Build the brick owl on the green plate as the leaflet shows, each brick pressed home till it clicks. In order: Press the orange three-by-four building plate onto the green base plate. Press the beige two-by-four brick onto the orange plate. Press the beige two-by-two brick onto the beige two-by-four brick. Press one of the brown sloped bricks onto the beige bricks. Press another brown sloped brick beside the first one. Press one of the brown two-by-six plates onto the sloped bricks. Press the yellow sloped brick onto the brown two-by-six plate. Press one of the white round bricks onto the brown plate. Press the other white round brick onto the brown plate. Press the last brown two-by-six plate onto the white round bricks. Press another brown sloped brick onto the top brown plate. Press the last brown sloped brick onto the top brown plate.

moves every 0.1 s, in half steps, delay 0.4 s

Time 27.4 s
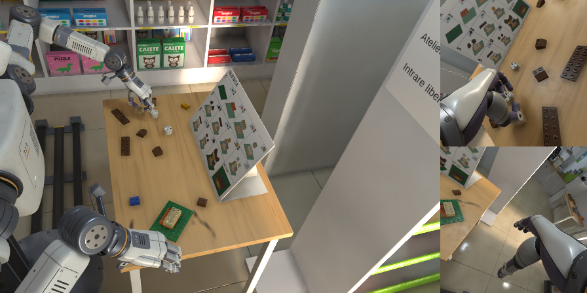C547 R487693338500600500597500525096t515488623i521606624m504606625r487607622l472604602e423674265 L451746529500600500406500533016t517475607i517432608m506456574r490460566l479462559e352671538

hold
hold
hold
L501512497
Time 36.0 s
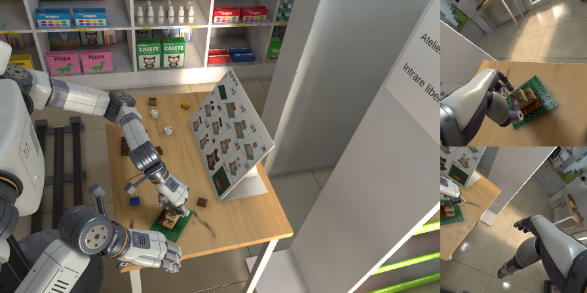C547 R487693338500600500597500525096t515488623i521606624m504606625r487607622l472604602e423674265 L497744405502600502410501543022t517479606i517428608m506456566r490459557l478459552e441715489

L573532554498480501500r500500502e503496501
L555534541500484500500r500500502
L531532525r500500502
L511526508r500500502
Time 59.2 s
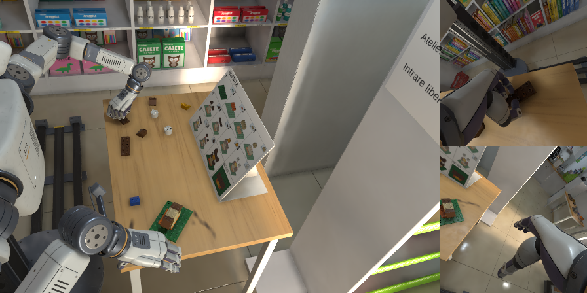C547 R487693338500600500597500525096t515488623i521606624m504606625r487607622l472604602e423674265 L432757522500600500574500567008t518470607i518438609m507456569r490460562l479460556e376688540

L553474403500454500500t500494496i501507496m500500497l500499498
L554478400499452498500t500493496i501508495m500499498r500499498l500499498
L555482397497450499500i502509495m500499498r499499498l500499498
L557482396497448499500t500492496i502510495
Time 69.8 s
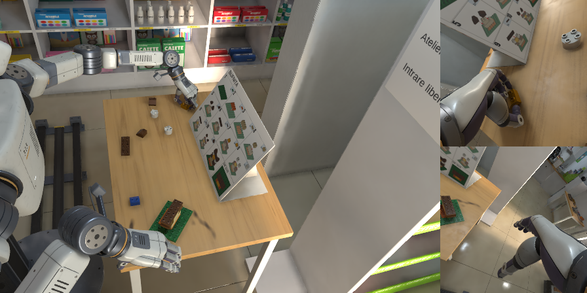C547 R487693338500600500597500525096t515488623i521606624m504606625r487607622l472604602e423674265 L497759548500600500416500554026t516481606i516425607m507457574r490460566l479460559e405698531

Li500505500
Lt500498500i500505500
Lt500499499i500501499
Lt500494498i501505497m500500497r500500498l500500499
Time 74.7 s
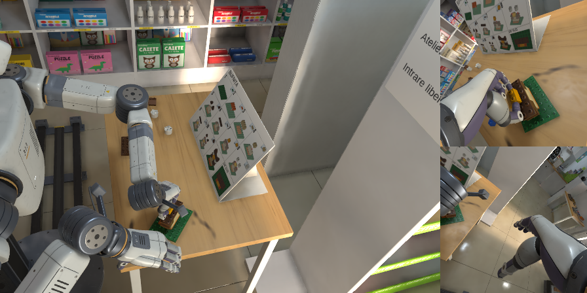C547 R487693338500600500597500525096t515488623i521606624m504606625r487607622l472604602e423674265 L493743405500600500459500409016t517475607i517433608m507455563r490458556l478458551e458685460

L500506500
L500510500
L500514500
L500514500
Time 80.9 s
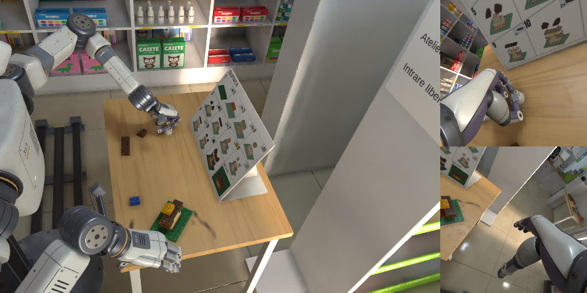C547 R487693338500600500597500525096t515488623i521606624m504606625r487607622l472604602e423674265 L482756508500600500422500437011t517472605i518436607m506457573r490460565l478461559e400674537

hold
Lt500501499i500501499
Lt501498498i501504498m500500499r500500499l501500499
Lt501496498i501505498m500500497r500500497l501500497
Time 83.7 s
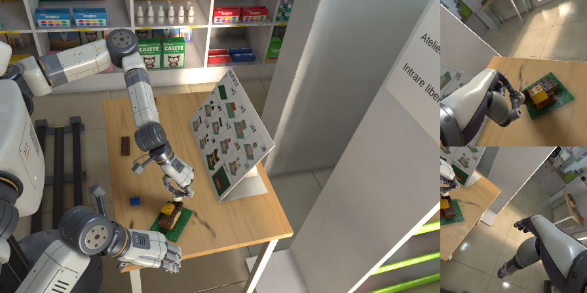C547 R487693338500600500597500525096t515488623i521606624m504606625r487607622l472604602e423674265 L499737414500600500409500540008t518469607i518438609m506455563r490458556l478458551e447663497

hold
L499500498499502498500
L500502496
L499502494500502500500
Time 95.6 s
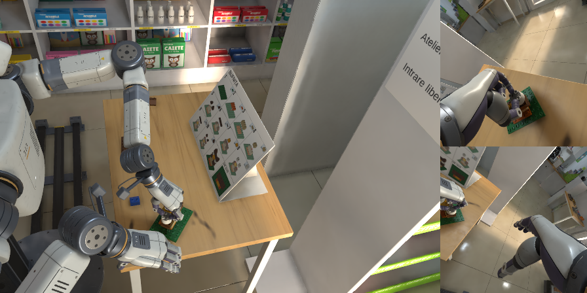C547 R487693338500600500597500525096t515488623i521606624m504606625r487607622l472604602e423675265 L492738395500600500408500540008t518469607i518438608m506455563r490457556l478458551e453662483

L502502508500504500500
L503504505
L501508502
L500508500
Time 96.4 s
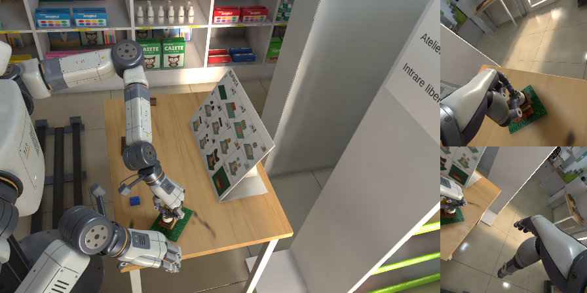C547 R487693338500600500597500525096t515488623i521606624m504606625r487607622l472604602e423675265 L493740397500600500410500543008t518469607i518438608m506455563r490457556l478458551e453663485

L500508500
L500512500
L500516500
L500520500
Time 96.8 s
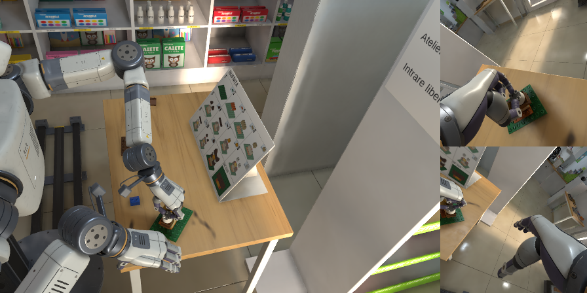C547 R487693338500600500597500525096t515488623i521606624m504606625r487607622l472604602e423675265 L493740397500600499410500543008t518469607i518438608m506455563r490457556l478458551e453663485

L500522500
L500522500
L500522500
hold
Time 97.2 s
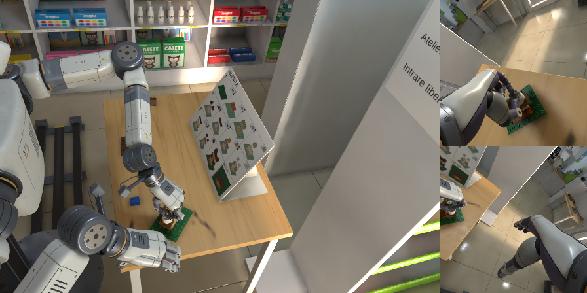C547 R486693338500600500597500525096t515488623i521606624m504606625r487607622l472604602e423675265 L493741397500600499410501543008t518469606i518438608m506455563r490457556l478458551e453664485

L500516500
L500512500
L500506500
L500502500
hold
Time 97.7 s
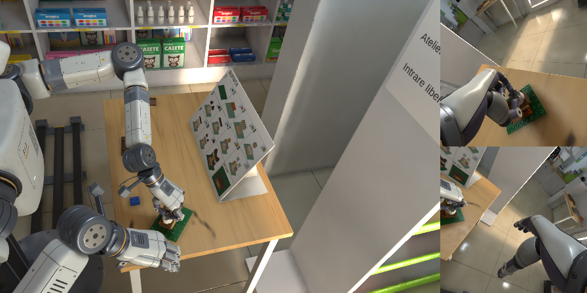C547 R486693338500600500597500525096t515488623i521606624m504606625r487607622l472604602e423675265 L493742397501600499410501543008t518469606i518438607m506455563r490457556l478458551e453665485

hold
L500500500t500493497i501509497
Lt500498499i500503499
L500498500t500501500i500499500
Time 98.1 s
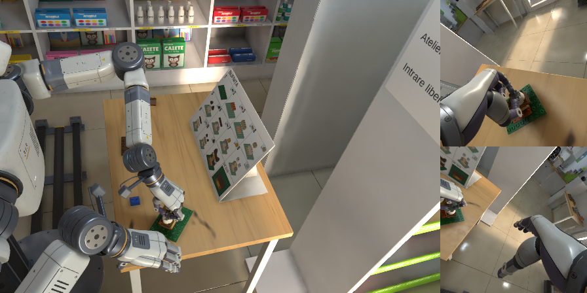C547 R487693338500600500597500525096t515488623i521606624m504606625r487607622l472604602e423675265 L493741397500600499410500543008t518469606i518438608m506455563r490457556l478458551e453665485

L500494500t500504501i500496500
L498482501t500506501i500494500
L497472506500506500500t499505500i499494500m500501505r500500503l501501504e493472508
L484476526500524500500t499502499m500500506r500501504l500501503
L472488550500542500500m500500507r500502507l501502506
L462498569500556500500m500500506r500501504l500500503
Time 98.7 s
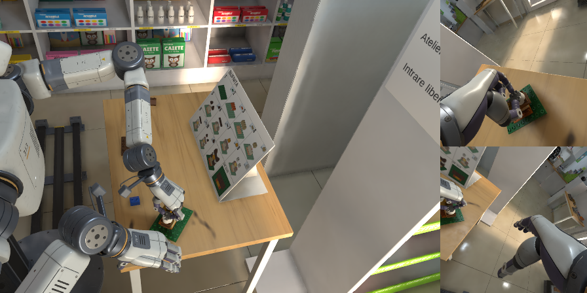C547 R487693338500600500597500525096t515488623i521606624m504606625r487607622l472604602e423675265 L493739398500600499410500543015t518474608i518434608m506455563r490457556l478458551e453664485

L457504578501564502500m500501505r500499503l500500503e448470579
L459506573500562500500r500500502l500500502e451462562
L465506563498554501500r500500502e456484554
L466506560500552500500e457536565
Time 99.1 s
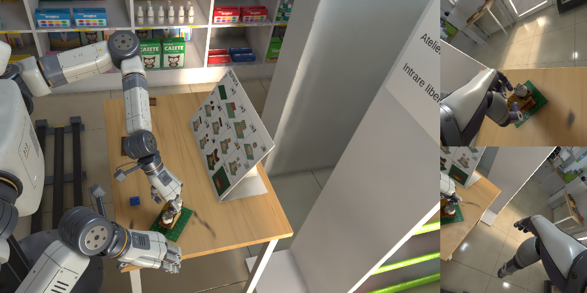C547 R487693338500600500597500525096t515488623i521606624m504606625r487607622l472604602e423674265 L486737409500600500428500570017t517475606i517431608m506456572r490459563l478460556e446659497

L465508563500556500500r500501501l501500501e452580577
L461510572500562500500r500501501e447584572
L456512577500566500500
L455512578500568500500r500500501l500501501
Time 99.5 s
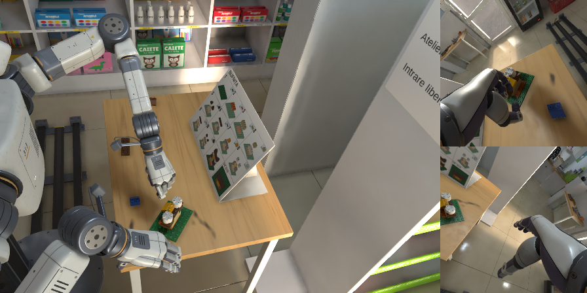C547 R487693338500600500597500525096t515488623i521606624m504606625r487607622l472604602e423675265 L479738422500600500461500592016t517475606i517431608m506457574r490459565l478460558e437657510

L454514580500570500500
L456514579501570502500e473526521
L456516579503570501500e479510516
L454516580503572501500
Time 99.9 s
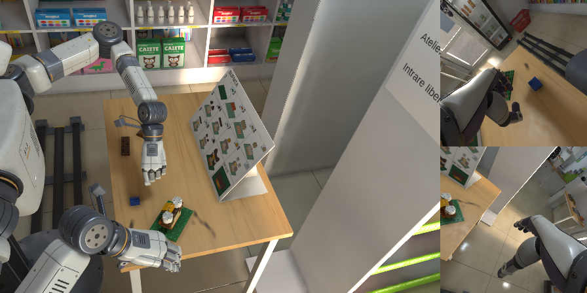C547 R487693338500600500597500525096t515488623i521606624m504606625r487607622l472604602e423675265 L471740436500600499500501600016t517475606i517431608m506457574r490460565l479460559e426672523

L454516580503570501500
L456516579503570501500
L455518582502570499500e483498511
Re503502501 L456520581503568501500e485496510
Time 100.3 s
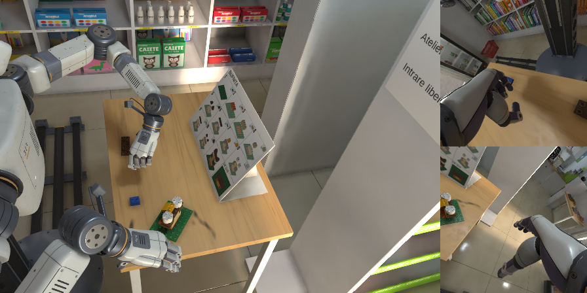C547 R487693338500600500597500525096t515488623i521606624m504606625r487607622l472604602e423675265 L461743453500600499548501588016t517475606i517431608m506457574r490460566l478461560e420676527

L460520575503564501500e486500507
L463520569503558501500e489492506
L470520556504548500500e490486507
L477518543504538500500
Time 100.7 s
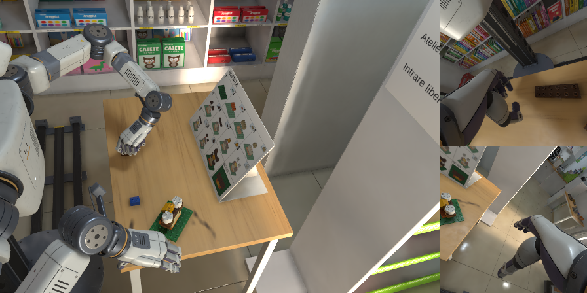C547 R487693338500600500597500525096t515488623i521606624m504606625r487607622l472604602e424675265 L452746469500600498584501555016t517475606i517431608m506457574r490460566l478461560e415677530

L487518527502524499500
L493518513500512500500
L497514504
hold
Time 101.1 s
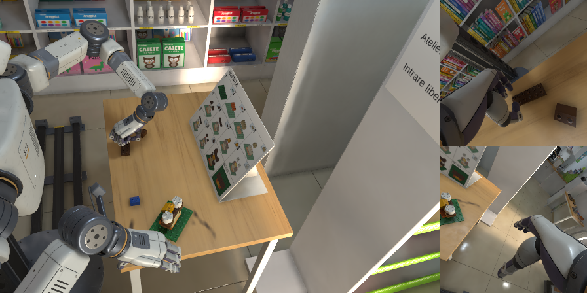C547 R487693338500600500597500525096t515488623i521606624m504606625r487607622l472604602e424675265 L445750481500600500598500520016t517475606i517431608m506457574r490460566l478461560e413676532

hold
L500500500
L500502500
L497510499
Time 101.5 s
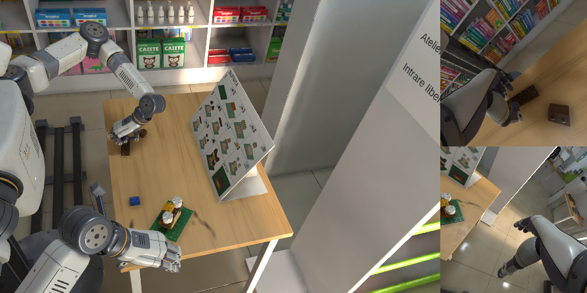C547 R487693338500600500597500525096t515488623i521606624m504606625r487607622l472604602e424675265 L444753482500600499598500517016t517475606i517431608m506457574r490460566l478461560e412677532

L496520497
L496526497
L500524500
L500520500
L500512500
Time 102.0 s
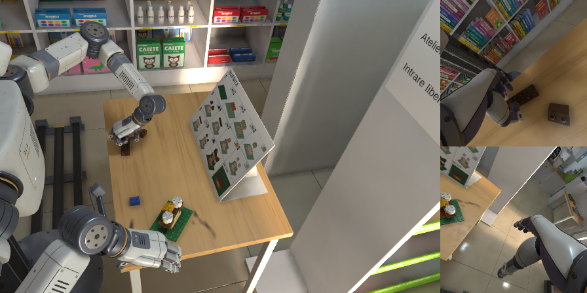C547 R487693338500600500597500525096t515488623i521606624m504606625r487607622l472604602e424675265 L444754482500600500598500517016t517475606i517431608m506457574r490460566l478461560e413678532

L500506500
hold
hold
hold
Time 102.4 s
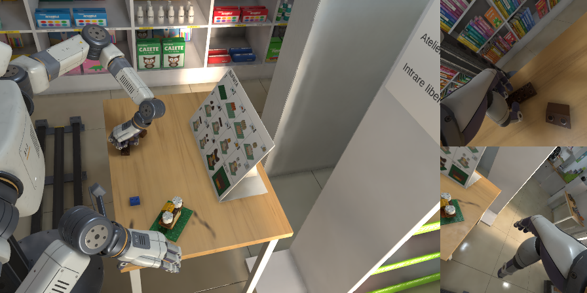C547 R487693338500600500597500525096t515488623i521606624m504606625r487607622l472604602e424675265 L443759482500600500598500517016t517475606i517431608m506457574r490460566l478461560e413680531

Lt501495500i501505500
hold
Li501505500
Lt500499500i500503500
Lt500499499i501504498r500500499l500500499
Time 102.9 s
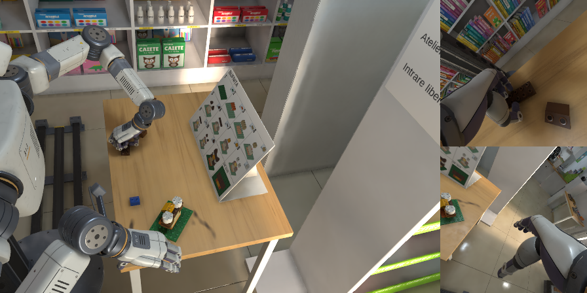C547 R487693338500600500597500525096t515488623i521606624m504606625r487607622l472604602e424675265 L444759482500600500598500517015t517474606i517432608m506457574r490460566l478461560e413680531

Lt500495497i501507496m500500497r500500497l501500497
Lt501491496i502510495
Lt501493497i501507497m500500497r500500497l501499497
L501494497500498500500t500496499i500504499m500500497r500500497l501499497
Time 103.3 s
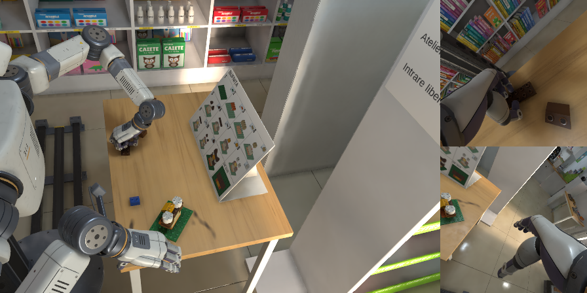C547 R487693338500600500597500525096t515488623i521606624m504606625r487607622l472604602e424675265 L443759482500600500598500517011t517472607i518436608m506457574r490460566l478461560e413680531

L503482494500496500500t500497499m500500497
L513472482500484500500m500500497r500500497l500500498
L526470464500466500500m500500497r500500497l500500498e512488494
L538472447500450500500m500500497e518488491
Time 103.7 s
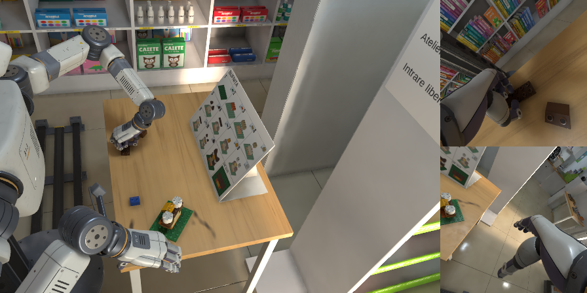C547 R487693338500600500597500525096t515488623i521606624m504606625r487607622l472604602e424675265 L444758482500600500598500518008t517470606i518438607m507457569r490460562l479460555e413680531

L543472435500438500500
L546474429500432500500t500497498i501505498m500499498r500499498l500499499
L548474428500432500500t500496497i501506497m500499498l500499499
L548476428500430500500t500495497i501507497l500499499e512494494
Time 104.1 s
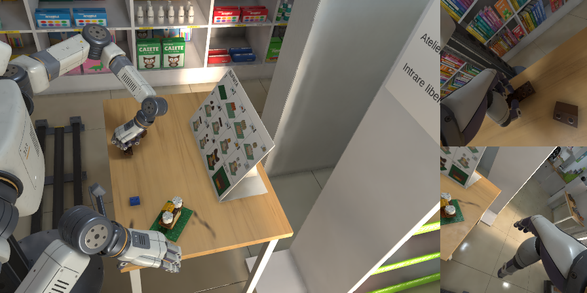C547 R487693338500600500597500525096t515488623i521606624m504606625r487607622l472604602e423674265 L450752473500600500590500544008t517469607i518438607m507457566r490460559l479460553e416678530

L548476428497432499500t500494497i501508497m500499498r499499499l500499499e513490491
L548476428497430499500t501493497i502509496e515488490
L548476428499430498500t501493496r499499499l500499499e515484490
L548482428499432498500t501491496i502511495r500499499e521482484
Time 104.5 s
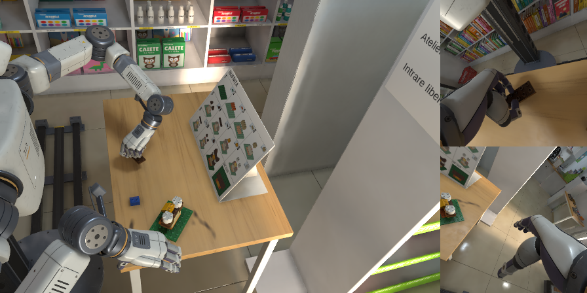C547 R487693338500600500597500525096t515488623i521606624m504606625r487607622l472604602e424675265 L460747458500600501558500582008t517469606i518438608m507456564r490459557l478459552e419677528

L548480428499432498500
L548480428499430498500
L549480425499430498500
L546482429499434498500e546422449
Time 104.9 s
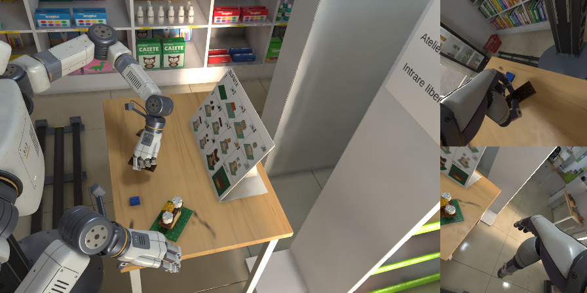C547 R487693338500600500597500525096t515488623i521606624m504606625r487607622l472604602e423675265 L470742443500600500512500599008t518469607i518438608m507455562r490458556l478458551e423674525

L542484438499440498500e547406435
L537486445502448499500e544412428
L533488447500450500500e538448438
L535488446500448500500e536496452
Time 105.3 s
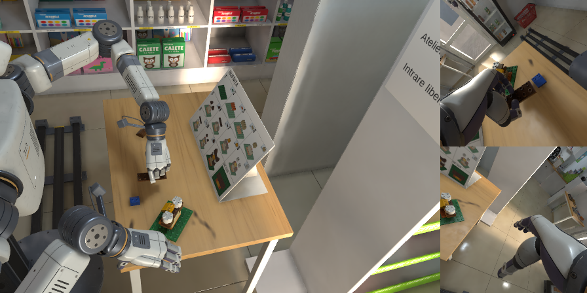C547 R487693338500600500597500525096t515488623i521606624m504606625r487607622l472604602e423674265 L480738428500600500464500593008t518470607i518438608m507455562r490458556l478458551e431663518

L539488444499446498500e538520456
L542490442499442498500t500492496i502510495r500499500
L540490443499444498500t500491495
L531494450499454498500i502511494
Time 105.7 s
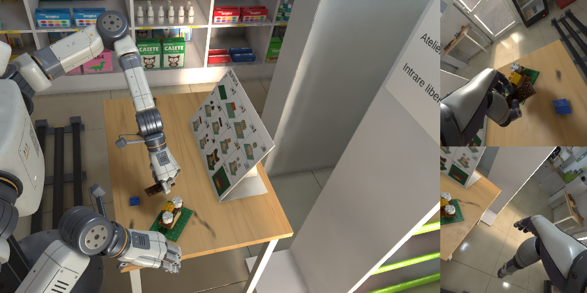C547 R487693338500600500597500525096t515488623i521606624m504606625r487607622l472604602e423675265 L487736417499600500433499574008t518470607i518438608m507455562r490458556l478458551e439653505

L524502463499466498500t500492496i502510495
L513512482500480500500
L506518495t500495497i502507496
L500512500500498500500t500496498i501506497
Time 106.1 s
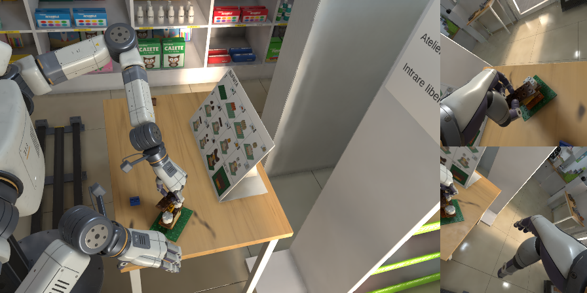C547 R487693338500600500597500525096t515488623i521606624m504606625r487607622l472604602e424675265 L495734406500600500411500546008t518469607i518438608m507455562r490457556l478458551e448656493

Lm500500501
hold
L500500500
hold
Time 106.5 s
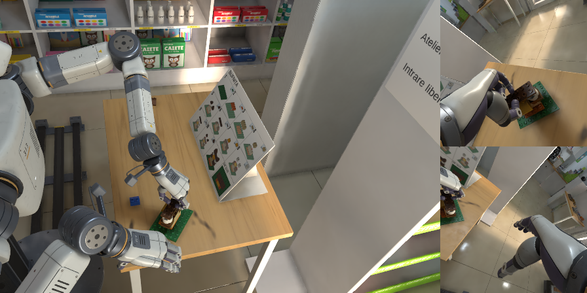C547 R487693338500600500597500525096t515488623i521606624m504606625r487607622l472604602e424675265 L496737404500600500409500541008t518470607i518438608m507455562r490457556l478458551e450659489

L501502502499500498500
L500504504
L499506503
L498508501
L500506500
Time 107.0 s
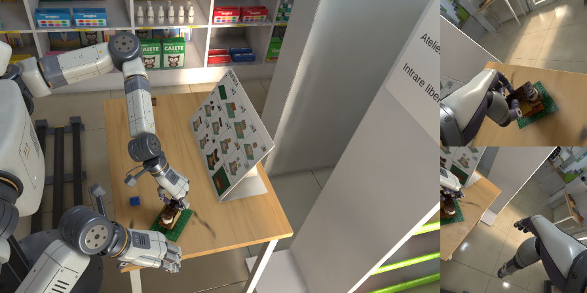C547 R487693338500600500597500525096t515488623i521606624m504606625r487607622l472604602e423675265 L496737405501600500409501540008t517470607i518438608m507455563r490457556l478458551e450659489

L500504500e501498497
L500504500e501496497
hold
L500502500l500500501
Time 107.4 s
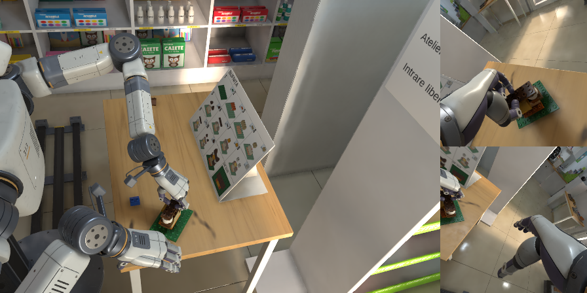C547 R487693338500600500597500525096t515488623i521606624m504606625r487607622l472604602e423675265 L496738405501600500409501541008t517470607i518438608m507455563r490457556l478458551e450660490

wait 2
L500508500t500495497i502507496
L500512500t500494497i502508496l501500500
L500518500t500493496i502509495
L500522500t500492496i502510495
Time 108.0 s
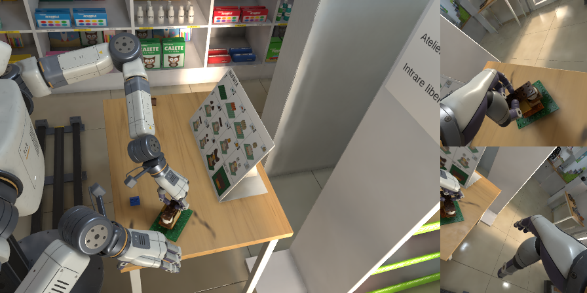C547 R487693338500600500597500525096t515488623i521606624m504606625r487607622l472604602e423674265 L496738405501600500409501541008t517470607i518438608m507455563r490457556l478458552e450660490

L500526500t500491496i502511495m500500499l500500499
L500530500
L500536500i501511496
L501540497t500491497
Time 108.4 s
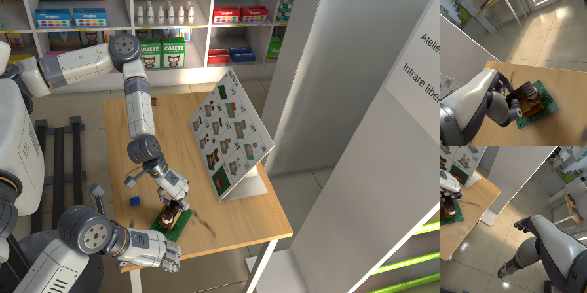C547 R486693338500600500597500525096t515488623i521606624m504606625r487607622l472604602e423674265 L496739405502600499409502540009t518469606i518437607m507455563r490457556l478458551e450661490

L502540499
L502544499
L502544499504500507500
L502542499506500511500
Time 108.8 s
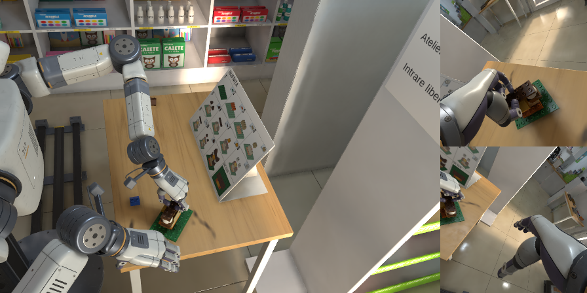C547 R486692338500600500597500525096t515488623i521606624m504606625r487607622l472604602e423674265 L496740405502600499409503540009t517469605i518437607m507455562r490457556l478458551e451662490

L502536499
L502528499e504504491
L500520500503500501500e503504494
L500514500502500499500e501498497
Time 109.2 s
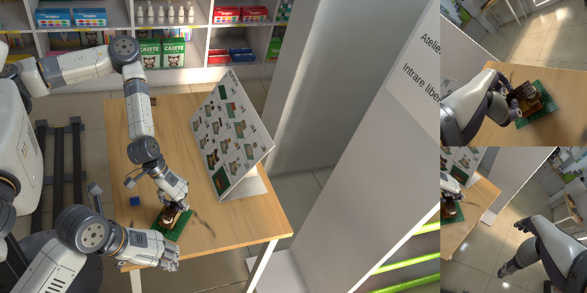C547 R486692338500600500597500525096t515488623i521606624m504606625r487607622l472604602e423674265 L496740405501600499409501541009t518469605i518437606m507455562r490457556l478458551e451662489

L500508500
L500502500500500500500
L500500500
hold
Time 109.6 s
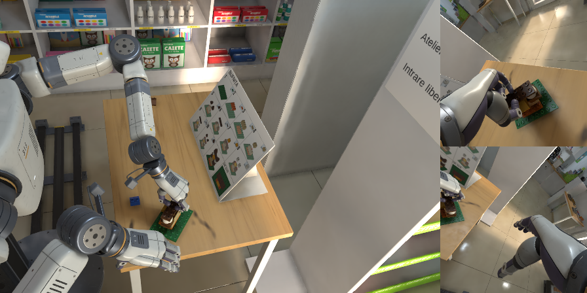C547 R486693338500600500597500525096t515488623i521606624m504606625r487607622l472604602e423674265 L496740405501600499409501541009t517470606i518438607m507455562r490457556l478458551e451661489

hold
Lt501493497i502508497
Lt500496498i501506498
Lt500498499i500503499
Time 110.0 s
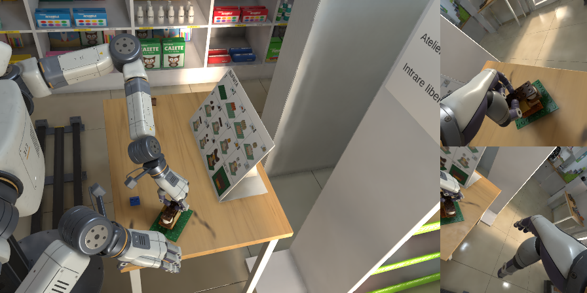C547 R487693338500600500597500525096t515488623i521606624m504606625r487607622l472604602e424675265 L496740405501600499409501541009t517470607i518438608m507455562r490457556l478458551e450660489

L500500500t499500500i499500500
Lt500502500i500498500
L500498500t500503501i500497500
L500490500t500503500
L500476500t500501500i500498500m500501502r500501502l500501501
L498466505m500501507r500502503l500501503
L493460517t500499499m500502507r500502507l501503504
L490466523m500501507r500500505l501502505
L491478522m500500505r500501503l500501502
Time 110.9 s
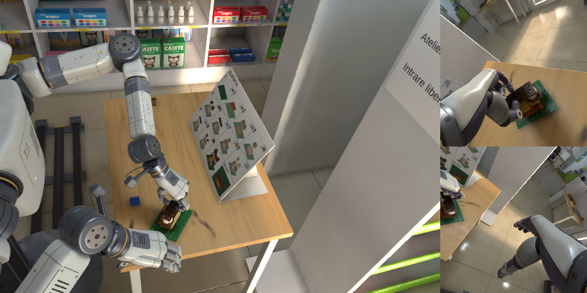C547 R487693338500600500597500525096t515488623i521606624m504606625r487607622l472604602e423675265 L496738405501600499409501541013t517472607i518435608m507455563r490457556l478458551e450659490

L496490513m500500504r500500502l500500502
Lr500500502l500500502
L500500500r500500502
Lr500500502l501500502
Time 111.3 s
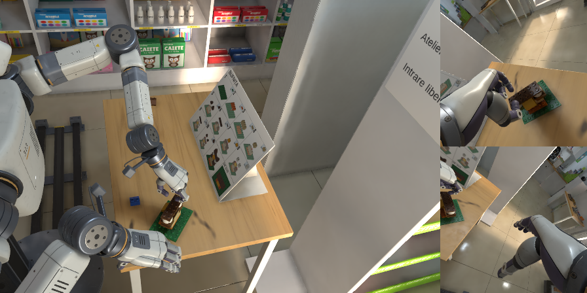C547 R487693338500600500597500525096t515488623i521606624m504606625r487607622l472604602e423675265 L494731409501600499409501541011t517472606i518435608m507457571r490458562l478461556e447654494

Ll501500502
Lt500500502i499499502
Lt501506509i498491510
Lt501520517i497476516r500501500
Lt500531516i498468513m500499501
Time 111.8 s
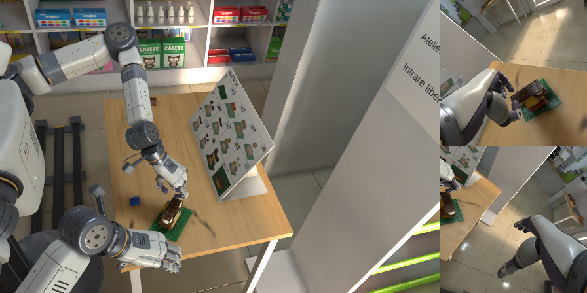C547 R487693338500600500597500525096t515488623i521606624m504606625r487607622l472604602e423675265 L494730409501600499409501541011t517472606i518435608m507457574r490459565l479461559e446654495

Lt499531509i500473506r500501501
Lt498523500
Lt498511498i501493499
hold
hold
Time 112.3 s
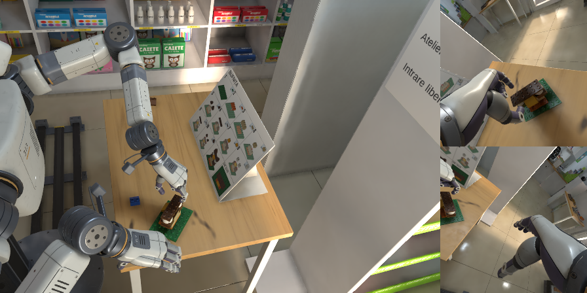C547 R487693338500600500597500525096t515488623i521606624m504606625r487607622l472604602e423675265 L494730409501600499409501541057t518501625i515402625m507456574r490460566l479461559e446654495

Lt499501500
hold
Lt500498500i500501500
L497498506500498500500t500487501i500512501
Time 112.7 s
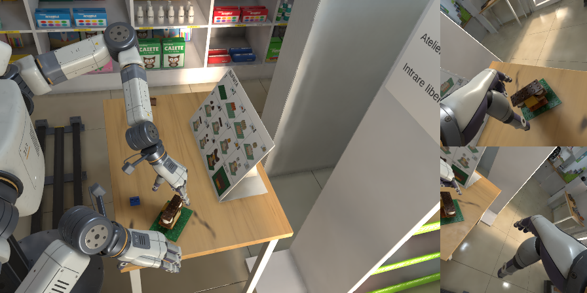C547 R487693338500600500597500525096t515488623i521606624m504606625r487607622l472604602e423675265 L494730409501600499409501541072t515512623i516395624m507456575r490460566l479461559e446654495

L493494517500492500500t500486501
L486494539500482500500t500487501i500511500e483490524
L475498560500470500500i500510499e476492537
L466504583500460500500t500496498i500513500e468498551
L462510596500454500500t500490499i500513500e461502556
